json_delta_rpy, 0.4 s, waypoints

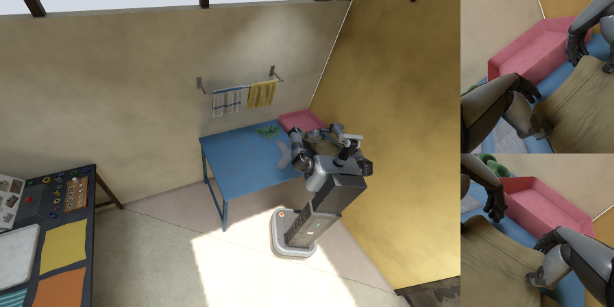R 741 -196 58, -12 9 -99, 84 55 -5, 47, tips 17 15 124, 26 78 124, 6 78 124, -15 77 121. L 675 -56 55, -2 -15 -99, -96 -26 6, 54, tips 18 -7 123, 26 -78 124, 6 -78 125, -15 -77 121. Base. Camera -811 690 1469, 66 1 -75, 7 -100 5

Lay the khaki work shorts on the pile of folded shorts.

{"right": {"position": {"x": 5.6, "y": 0.8, "z": 0.1}, "rotation": {"roll": 0.7, "pitch": -1.4, "yaw": 0.0}, "grip": 0.48, "thumb": {"thumb_x": -0.1, "thumb_y": 0.6, "thumb_z": 0.1}, "index": {"index_x": -0.2, "index_y": -0.1, "index_z": 0.1}, "middle": {"middle_x": 0.0, "middle_y": -0.2, "middle_z": 0.0}, "ring": {"ring_x": -0.4, "ring_y": 0.4, "ring_z": 0.0}}, "left": {"position": {"x": 5.4, "y": 1.4, "z": 0.1}, "rotation": {"roll": 0.7, "pitch": -1.2, "yaw": 0.0}, "grip": 0.51, "thumb": {"thumb_x": -1.0, "thumb_y": -6.6, "thumb_z": 1.0}, "index": {"index_x": -0.2, "index_y": -0.5, "index_z": 0.0}, "middle": {"middle_x": 0.0, "middle_y": 0.1, "middle_z": -0.7}, "ring": {"ring_x": 0.4, "ring_y": -0.1, "ring_z": 0.0}}, "base": {"forward": 0.1, "left": 0.0, "turn_left": 0.0}}
